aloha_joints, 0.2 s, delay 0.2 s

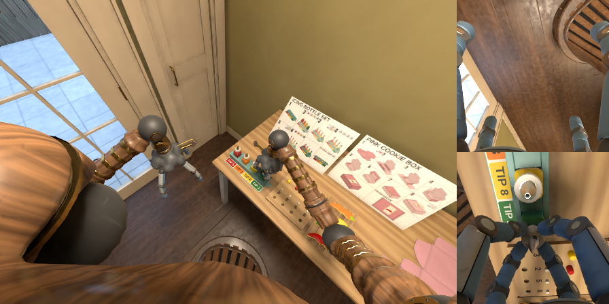R joints 35 26 -72 104 27 -110 126, 569 -52 109, 0 0 -100, 18 -98 0, 28, tips 0 -24 179, 24 -1 178, 0 24 178, -24 -1 178. L joints -82 -52 78 147 58 -115 136, 365 341 268, -1 0 -100, 0 -100 0, 195, tips 0 110 179, 110 0 179, 0 -110 179, -110 0 179. Torso joints 521. Base. Camera 103 23 934, 53 16 -83, 29 -96 0
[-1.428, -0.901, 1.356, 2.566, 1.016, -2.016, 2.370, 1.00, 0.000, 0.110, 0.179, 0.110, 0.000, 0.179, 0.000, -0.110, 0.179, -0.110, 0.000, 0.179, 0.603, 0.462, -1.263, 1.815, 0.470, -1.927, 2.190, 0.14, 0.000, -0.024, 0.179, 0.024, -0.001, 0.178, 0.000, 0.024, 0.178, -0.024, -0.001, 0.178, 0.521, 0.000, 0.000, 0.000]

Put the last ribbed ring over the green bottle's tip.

[-1.428, -0.901, 1.357, 2.566, 1.017, -2.016, 2.370, 1.00, 0.000, 0.110, 0.179, 0.110, 0.000, 0.179, 0.000, -0.110, 0.179, -0.110, 0.000, 0.179, 0.605, 0.460, -1.267, 1.811, 0.468, -1.922, 2.182, 0.17, 0.000, -0.027, 0.179, 0.027, -0.001, 0.179, 0.000, 0.027, 0.178, -0.027, -0.001, 0.179, 0.521, 0.000, 0.000, 0.000]
